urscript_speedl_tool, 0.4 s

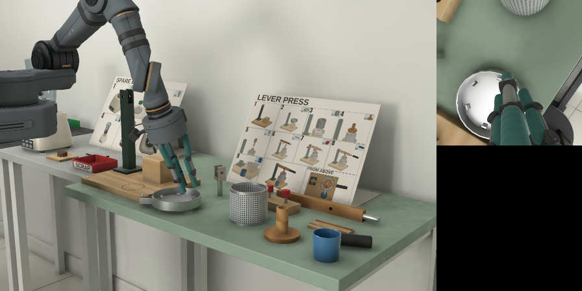R -82 405 1369, 29 94 18, 47 2 -88, 25. Base. Camera 484, 0 22 98, 100 0 0

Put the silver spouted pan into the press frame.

speedl(in_tool([-0.002, 0.004, 0.004, 0.00, 0.00, 0.00]), a=5)
rq_move(205)
set_base([0.000, 0.000, 0.000])
